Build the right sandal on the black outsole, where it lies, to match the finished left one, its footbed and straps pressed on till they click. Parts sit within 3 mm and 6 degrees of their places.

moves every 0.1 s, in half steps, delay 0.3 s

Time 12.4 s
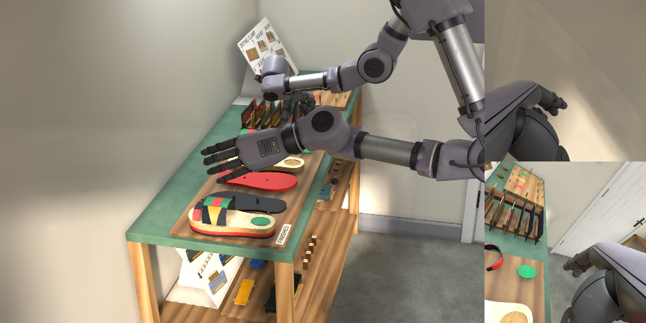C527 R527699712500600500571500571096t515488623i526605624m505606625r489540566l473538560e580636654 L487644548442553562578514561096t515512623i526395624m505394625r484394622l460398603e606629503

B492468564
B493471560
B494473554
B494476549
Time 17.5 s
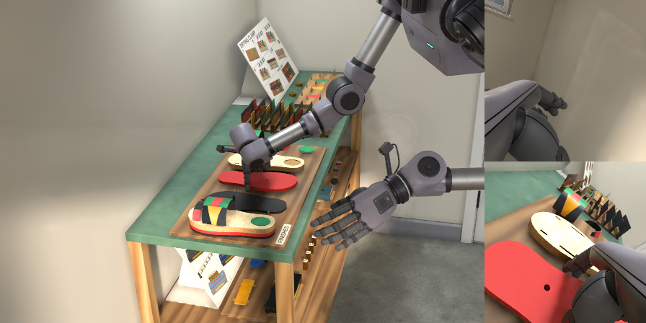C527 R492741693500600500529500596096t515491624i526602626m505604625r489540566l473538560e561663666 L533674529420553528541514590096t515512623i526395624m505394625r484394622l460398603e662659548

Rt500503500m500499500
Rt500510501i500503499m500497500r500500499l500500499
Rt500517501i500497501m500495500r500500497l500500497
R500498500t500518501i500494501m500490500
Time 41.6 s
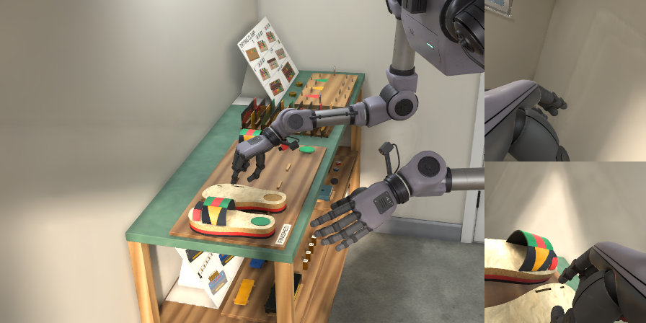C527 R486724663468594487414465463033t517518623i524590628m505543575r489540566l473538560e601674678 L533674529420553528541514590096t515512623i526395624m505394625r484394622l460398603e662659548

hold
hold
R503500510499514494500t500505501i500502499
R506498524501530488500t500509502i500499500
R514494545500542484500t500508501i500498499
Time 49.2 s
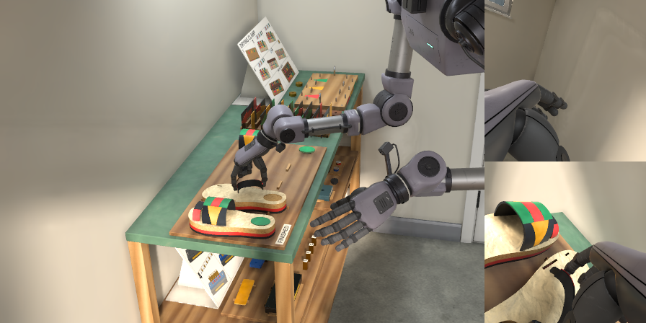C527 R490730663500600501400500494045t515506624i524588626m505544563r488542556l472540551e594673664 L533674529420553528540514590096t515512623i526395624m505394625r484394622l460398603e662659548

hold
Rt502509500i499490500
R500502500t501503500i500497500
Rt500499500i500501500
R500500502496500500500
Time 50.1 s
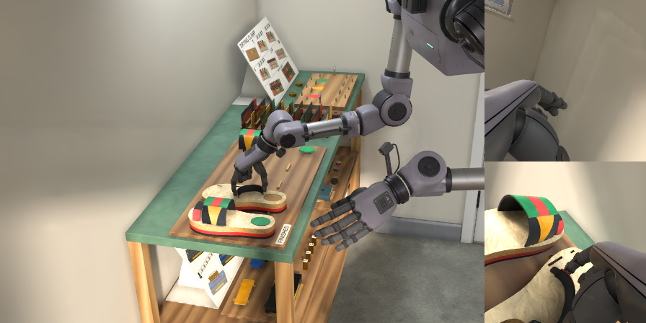C527 R490733663500600500400500493048t515504624i524590626m505544563r488542556l472540551e594673665 L533674529420553528541514590096t515512623i526395624m505394625r484394622l460398603e662659548

R497504508447500491500t500493500i501506500m500500506r500499505l500499504
R497504508447500491500m500500506r500499505l500499505
R499504508451500491500m500500506r500499505l500499505
R499502506459500492500m500499505r500499505l500499504
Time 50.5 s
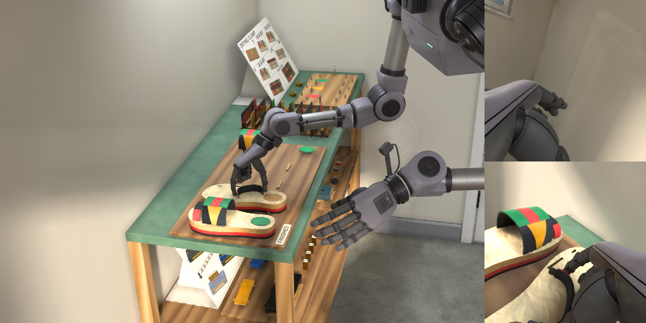C527 R490733664504597475400503493051t515502624i525592626m505544563r488542556l472540551e591673678 L533674529420553528541514590096t515512623i526395624m505394625r484394622l460398603e662659548

R498502504474502497500m500500504l500499503
Rm500500502
R500500500498500500500r500500501
hold
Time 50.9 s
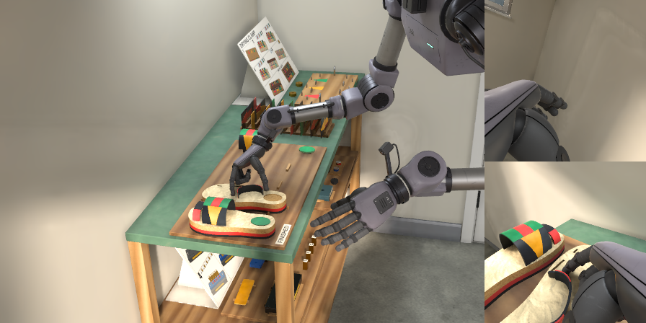C527 R489734664511579440401507491059t515496624i525597626m505543572r489540564l473538558e586671692 L533674529420553528541514590096t515512623i526395624m505394625r484394622l460398603e662659548

Rt500503500i500498500
Rt500506500i499495500
Ri499495500
Rt500505500i499495500
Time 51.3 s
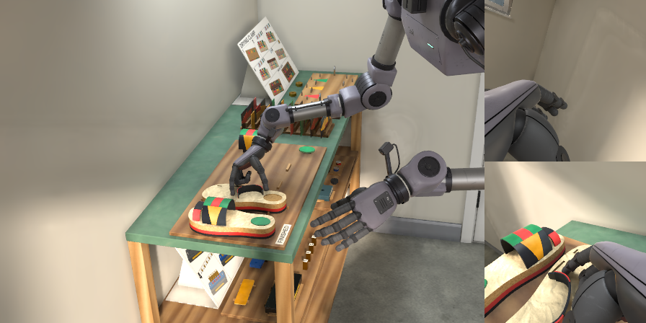C527 R489734664511577437401507491059t515496624i525597626m505543574r489540566l473537559e585671693 L533674529420553528541514590096t515512623i526395624m505394625r484394622l460398603e662659548

Rt500506500i499495500
Rt500506500i499495500
Rt500505500i499495500
hold
Rt501508500i500492500m500500498r500500498l500500498
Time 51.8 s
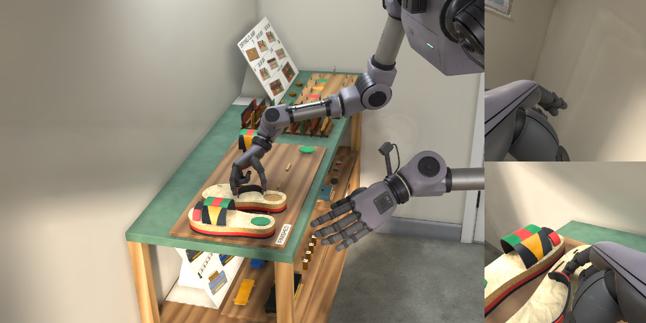C527 R489734664511577437401507491047t515504624i524589626m505543574r489540566l473537559e585671693 L533674529420553528541514590096t515512623i526395624m505394625r484394622l460398603e662659548

Rt501512500i499488500m500500497r500500497
R500496500m500500497l500500497
R500482500502498502500t501513500i499487500m500500497r500500497
R498466500509494507500m500500497r500500497l500500498
R492462499520486518500t502513500m500500497l500500498
R488464497531478527500m500500497r500500497l500500498
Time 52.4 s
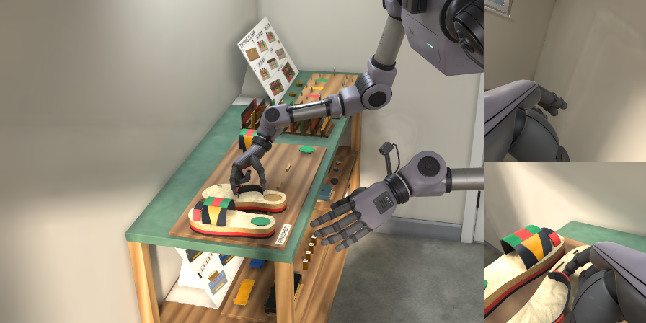C527 R489734664511577437401507491045t514506624i524588626m505543571r489540563l473537557e585671693 L533674529420553528541514590096t515512623i526395624m505394625r484394622l460398603e662659548

R482472496537474533500
R476476498542472536500m500500497r500501497l500501498
R472482499542470536500
R472486499542470536500
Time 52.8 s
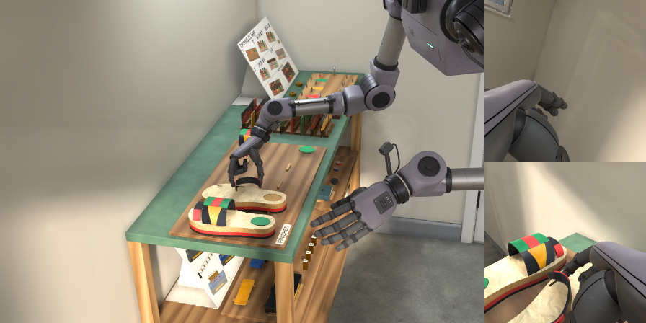C527 R487726664505587451402495480045t514506624i524588626m505544567r489540559l473537554e588671692 L533674529420553528541514590096t515512623i526395624m505394625r484394622l460398603e662659548

R472490499542472536500m500501498r500501499l500501499
R472492499542472536500
R470494499542472536500
R470496501542472536500r500501499l500501499
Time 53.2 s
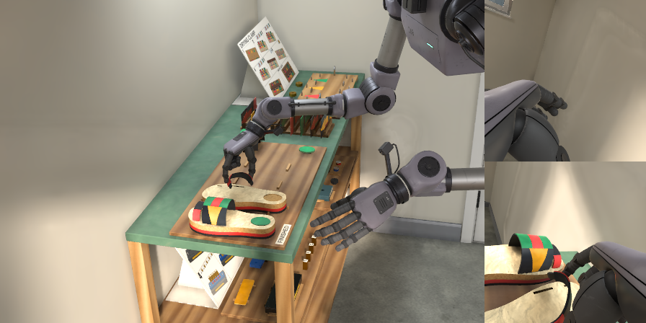C527 R481723665488597479413480456045t514506624i524588626m505544564r488541557l473538552e587672686 L533674529420553528541514590096t515512623i526395624m505394625r484394622l460398603e662659548

R472500501542472536500
R472502503542472536500
R472506503541472534500
R474508502539472534500
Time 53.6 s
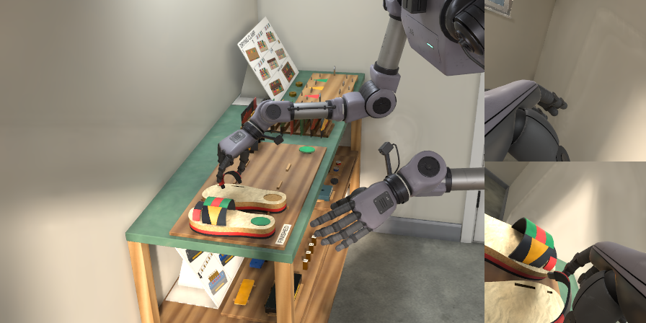C527 R474722666464593503430476432045t514506624i524588626m505545563r488543556l472540551e586673681 L533674529420553528541514590096t515512623i526395624m505394625r484394622l460398603e662659548

R476510502537472535500
R480514502533476531500
R486520501526482522500
R492522501515490513500
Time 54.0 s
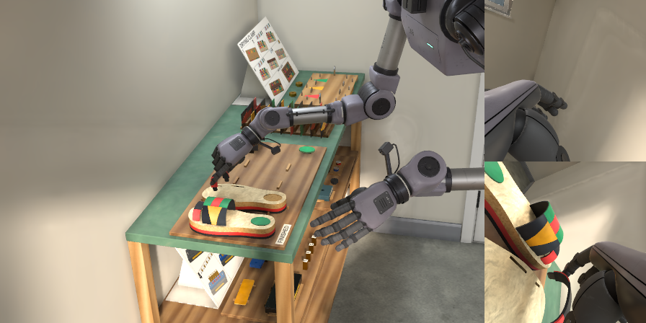C527 R468722667443580517449482416045t514506624i524588626m505545563r488543556l472540551e585672678 L533674529420553528541514590096t515512623i526395624m505394625r484394622l460398603e662659548

R496516502507496505500
hold
hold
hold
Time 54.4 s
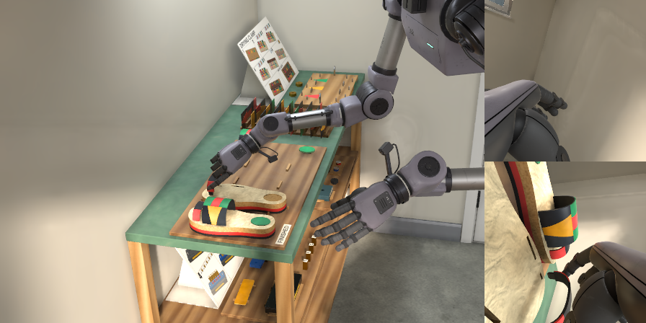C527 R464725667428566522463491408045t514506624i524588626m505545563r488543556l472540551e584672678 L533674529420553528541514590096t515512623i526395624m505394625r484394622l460398603e662659548

R502502500
R502504502498500500500
R502508502
R502510502498500500500
R500510500
R500510498
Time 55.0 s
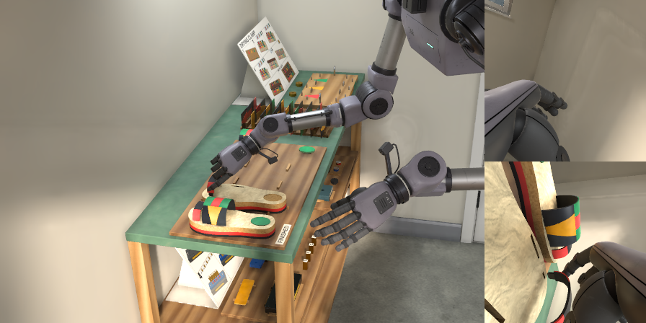C527 R464727668428565522463491407045t514506624i524588626m505545563r488543556l472540551e583672678 L533674529420553528541514590096t515512623i526395624m505394625r484394622l460398603e662659548

R500512500
R500512500
R500512500
R500510500
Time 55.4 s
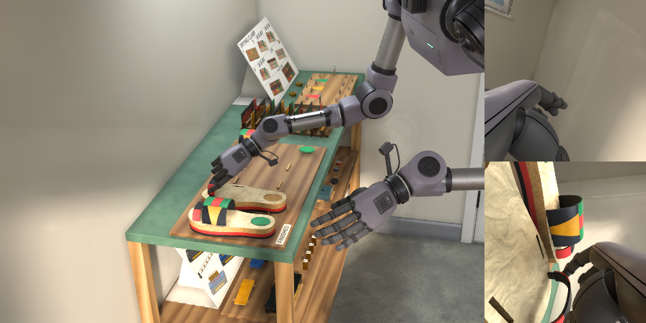C527 R464729668427565522463490407045t514506624i524588626m505545563r488543556l472540551e583672679 L533674529420553528541514590096t515512623i526395624m505394625r484394622l460398603e662659548

R500508500
hold
R502504500500500498500t504513500
hold
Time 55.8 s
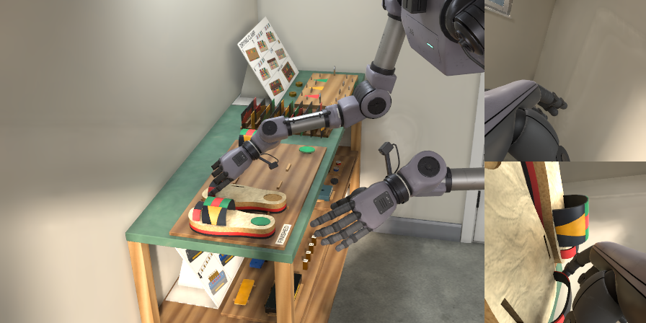C527 R464731668427565522463490407045t514506624i524588626m505545563r488543556l472540551e582672679 L533674529420553528541514590096t515512623i526395624m505394625r484394622l460398603e662659548

hold
hold
R504512498t504522499i498478498m500500501r500500501l500500501
R506520497t505534495i497466494
R508526497t506538493i497463492
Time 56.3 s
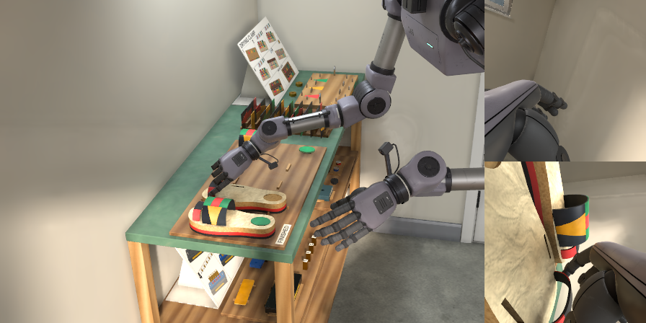C527 R464731668428565522463490407045t514506624i524588626m505545563r488543556l472540551e582672679 L533674529420553528541514590096t515512623i526395624m505394625r484394622l460398603e662659548

R510530497t508539493m500500499l500500499
R512530499t506538494r500500499
R512530499
hold
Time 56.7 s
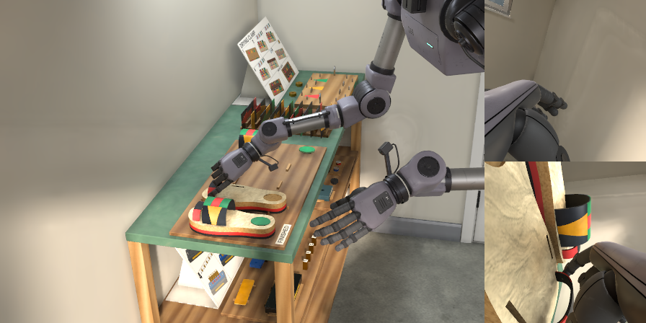C527 R464732668427565522463490408044t511506624i524587625m505545564r488543557l472540552e582672679 L533674529420553528541514590096t515512623i526395624m505394625r484394622l460398603e662659548

hold
hold
R506514499502498498500t505520499i499481499
R502504500500498500500t501500500i500499500
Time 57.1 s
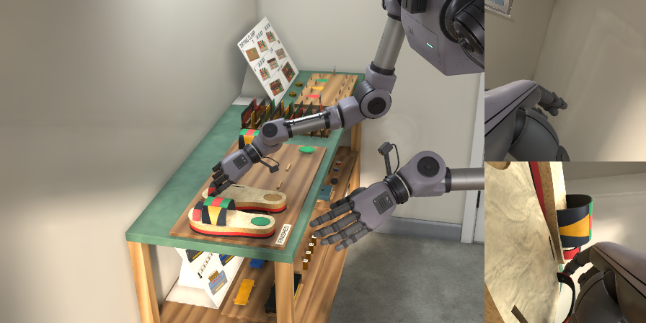C527 R464733668427564522462489408044t507506624i524587625m505545563r488543556l472540551e582672678 L533674529420553528541514590096t515512623i526395624m505394625r484394622l460398603e662659548

R500504500t500499500i500501500
R500504500
Rt500500501i500501500
R502496500t501500500
R510474499500500498500t501496500i500504500m500500501r500500501
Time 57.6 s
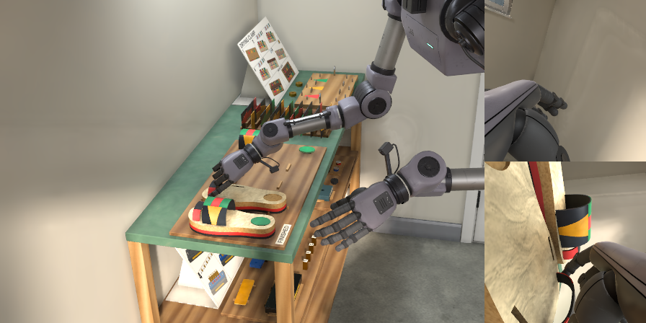C527 R464733668426564522462488408047t507504623i524588625m505545563r488543556l472540551e582672679 L533674529420553528541514590096t515512623i526395624m505394625r484394622l460398603e662659548

R519452506500500496500t505492500i501507500m500499505r500498505l500499504
R530446535501498494500t506490500i501509500m500500506r500499505
R535454571501496492500t505490500i501509500m500500506r500499505l500499504
R539464595501496492500t503492499i501508499m500500506r500499505l500499504
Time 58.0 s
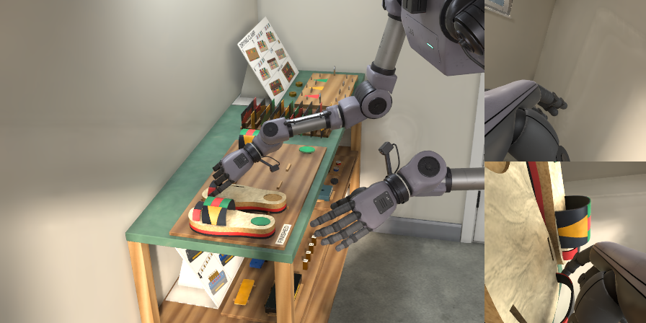C527 R465731668427565521463489408050t507503624i524590625m505545563r488543556l472540551e584672679 L533674529420553528541514590096t515512623i526395624m505394625r484394622l460398603e662659548

R538474601501496492500t502495499m500499505r500499505l500499504
R538482605501496490500r500499503l500499504
R537486609499496490500
R534490607499498492500m500500501r500500501
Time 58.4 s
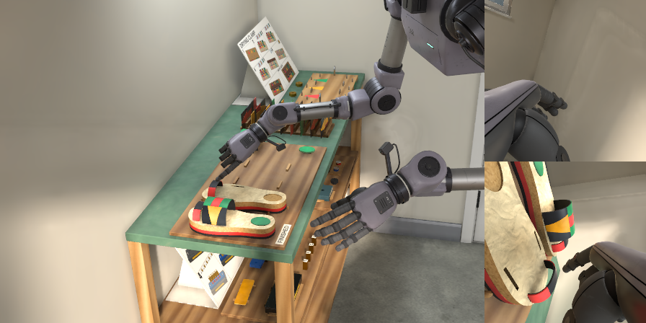C527 R471722677430568521464491407067t513491624i526602625m505544570r488541561l473539555e592672690 L533674529420553528541514590096t515512623i526395624m505394625r484394622l460398603e662659547

R535492609501498492500
R535494609501496492500
R533494611501496492500
R533496609501496492500
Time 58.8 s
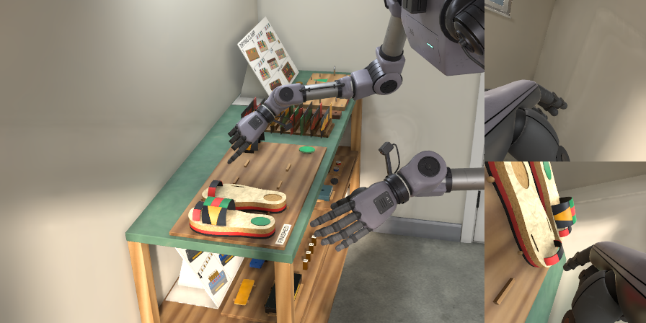C527 R480718701434573519466494406071t515488623i526605624m505543574r489540566l473538560e597665714 L533674529420553528541514590096t515512623i526395624m505394625r484394622l460398603e662659547

R532500607499496490500
R533502609499496490500
R530504606501498490500
R530506600501498492500
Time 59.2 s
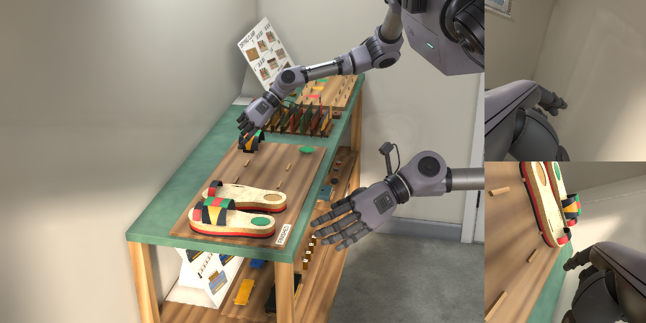C527 R487717724438576518468497405071t515488623i526605624m505543574r489540566l473538560e599651734 L533674529420553528541514590096t515512623i526395624m505394625r484394622l460398603e662659547

R525510590499496492500
R514518565499498494500
R504526538500498496500
R502520516
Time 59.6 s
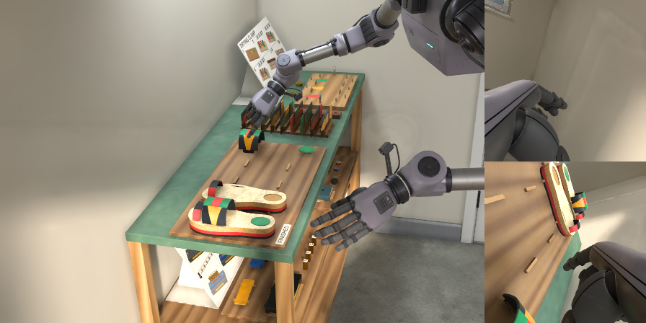C527 R494718747443580517470499405071t515488623i526605624m505543574r489540566l473538560e596639745 L533674529420553528541514590096t515512623i526395624m505394625r484394622l460398603e662659548

R500508504
R500502502502502498500
hold
R500500500
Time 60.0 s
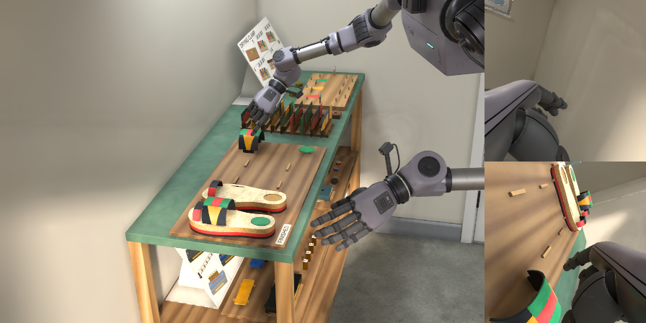C527 R496722756444582516472499404071t515488623i526605624m505543574r489540566l473538560e590640744 L533674529420553528541514590096t515512623i526395624m505394625r484394622l460398603e662659548

hold
Rm500500501
Rm500502515
Ri500501500m500520539
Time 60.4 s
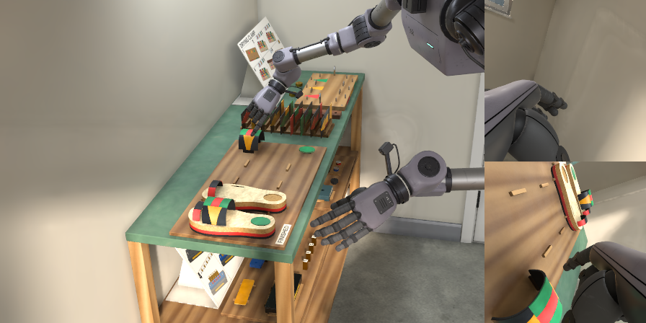C527 R496722756445582517471500404071t515488623i526605624m505543574r489540566l473538560e590640744 L533674529420553528541514590096t515512623i526395624m505394625r484394622l460398603e662659548

Rm500544546
Rm500553532
Rm500542511
Rm500523501
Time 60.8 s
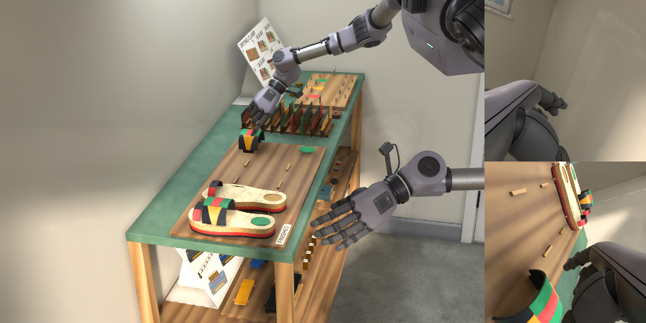C527 R496722756445582517471500404073t515488623i526605624m505546594r489540566l473538560e590640744 L533674529420553528541514590096t515512623i526395624m505394625r484394622l460398603e662659548

hold
Rm500504500
R498508500t500503501i500497501m500498500
R494526503
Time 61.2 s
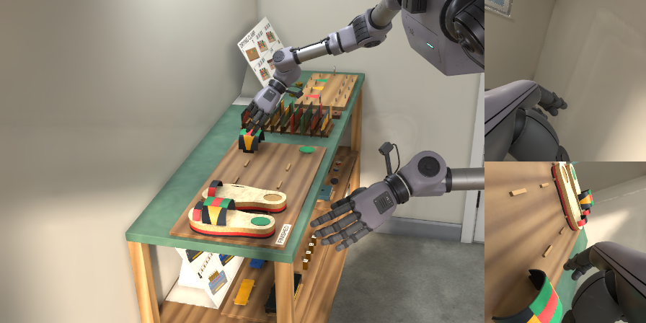C527 R496722756445582517471500404096t515488623i526606624m505600626r489540566l473538560e590640744 L533674529420553528541514590096t515512623i526395624m505394625r484394622l460398603e662659548

R488544503m500498500
R486554501500500502500
R486554501
R490544503
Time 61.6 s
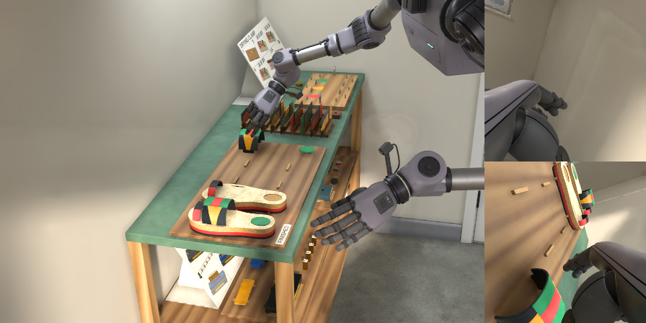C527 R495724757445582517471500404096t515489623i526604625m505604625r489540566l473538560e588642742 L533674529420553528541514590096t515512623i526395624m505394625r484394622l460398603e662659548

R494530503
R496514500
hold
hold
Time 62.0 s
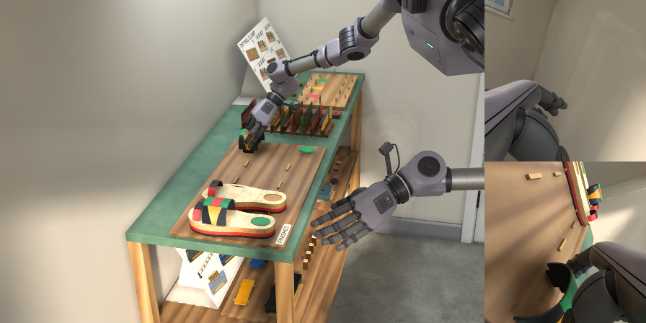C527 R493734757444581516471499404096t515490624i526603625m505604625r489540566l473538560e575647733 L533674529420553528540514590096t515512623i526395624m505394625r484394622l460398603e662659548

Rt500504501i500499500m500499500
Rt500507501i500495500m500495500
hold
Rt500504500i500495500m500495500
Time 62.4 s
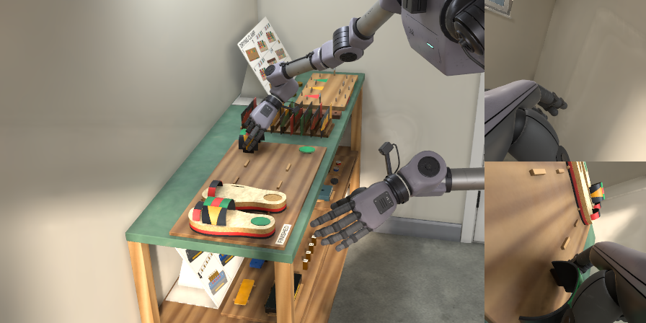C527 R492736757444581517471500404096t515490624i526603625m505604625r489540566l473538560e572646732 L533674529420553528541514590096t515512623i526395624m505394625r484394622l460398603e662659548

Rt500503500i500495500m500495500
Rt500504500i499495500m500495500
Rt500499500i500501500m500495500
Ri500501500m500495500
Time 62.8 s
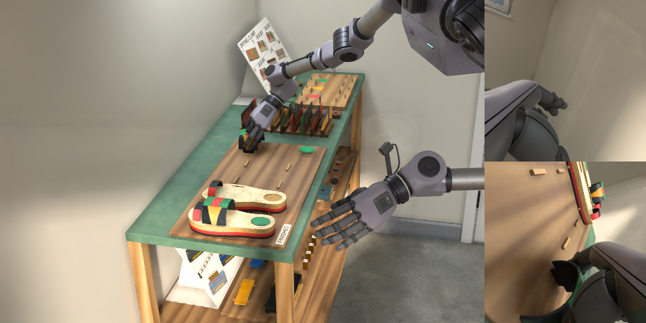C527 R492736757445581517471500404086t515497625i525598625m505598625r489540566l473538560e572646732 L533674529420553528541514590096t515512623i526395624m505394625r484394622l460398603e662659548

Rt500504500i500497500m500499500
Rt500512501i499493501m500498500r500500498l500500498
Rt501518501i499491501m500495500r500500497
Rt501518501i499490501m500492500r500500497l500500497
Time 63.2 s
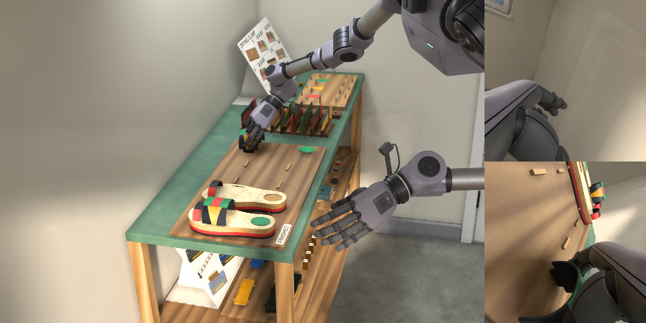C527 R492736757445581517471500404084t515495624i525597625m505593625r489540566l473538560e572646732 L533674529420553528541514590096t515512623i526395624m505394625r484394622l460398603e662659548

R500498500t501518501r500500497
R500478500i499489501r500500497l500500498
R499454494r500500497l500500498
R497438468i499490501r500500497l500500498
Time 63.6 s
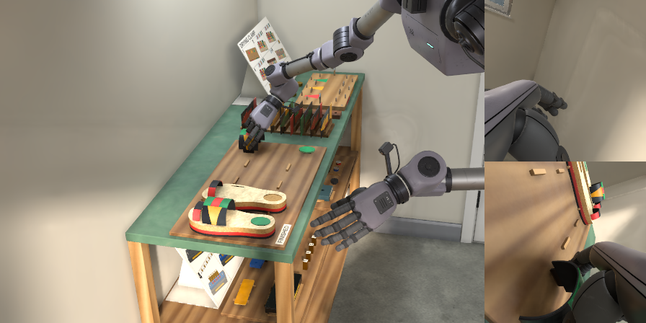C527 R492736757445581517471500404081t515498624i525595625m505594625r489540564l473538558e572646732 L533674529420553528541514590096t515512623i526395624m505394625r484394622l460398603e662659548

R490436435
R485446405r500501497l500501498
R483456391
R483470385498500500500
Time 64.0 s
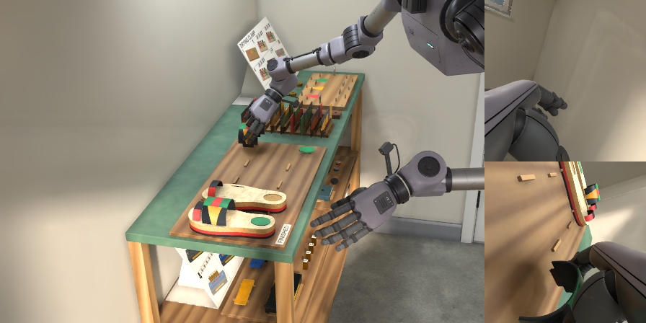C527 R492729755445582517471500404080t515498624i525595625m505593625r489541560l473538555e583646737 L533674529420553528541514590096t515512623i526395624m505394625r484394622l460398603e662659548

R481476381r500501499l500501498
R481484385
R481486385
R481492385
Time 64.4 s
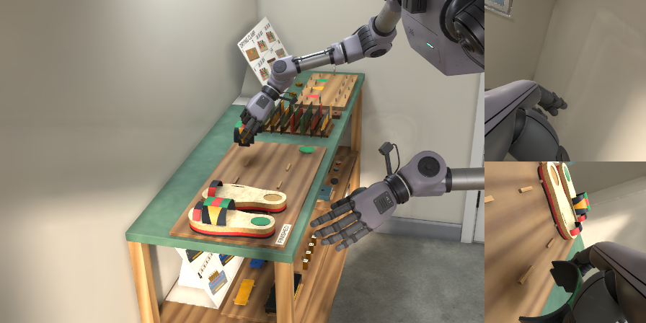C527 R489719734445582517471500404080t515498624i525595625m505593625r488541557l473538553e594648738 L533674529420553528541514590096t515512623i526395624m505394625r484394622l460398603e662659548

R481496385
R481500381
R481504383
R481508383
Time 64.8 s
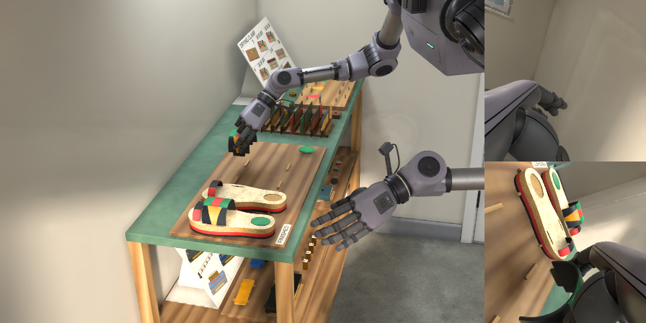C527 R485717710445582517471500404080t515498624i525595625m505593625r488542556l472539551e596659724 L533674529420553528540514590096t515512623i526395624m505394625r484394622l460398603e662659548

R481512387
R484520393
R487528405
R490536435
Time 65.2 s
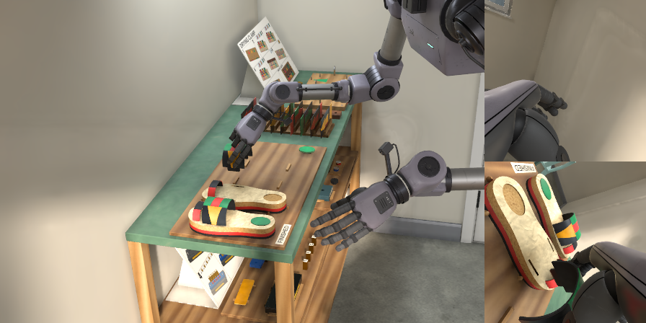C527 R482717689445582517471500404080t515498624i525595625m505593625r488542556l472539551e593670700 L533674529420553528540514590096t515512623i526395624m505394625r484394622l460398603e662659548

R494538462
R498526484
hold
hold
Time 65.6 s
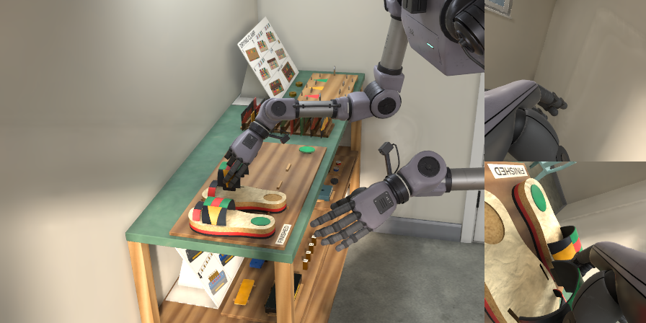C527 R478723666445582517471500404080t514498624i525595625m505593625r488542556l472539551e589673680 L533674529420553528540514590096t515512623i526395624m505394625r484394622l460398603e662659548

R500500502
hold
R498504502498500500500
R498506502
